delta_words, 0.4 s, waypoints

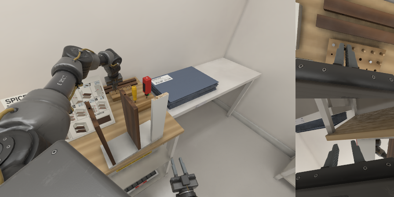R 146 656 256, -16 1 99, -99 0 -16, 32. L -248 558 744, -17 94 30, 87 0 49, 6. Base. Head 32 42. Camera 627, 0 67 74, 100 0 0

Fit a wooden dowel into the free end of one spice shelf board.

R right 0 L right 42 up 103 near 42 tipnear 4 cw 23 tipright 4 close 6 B500500500
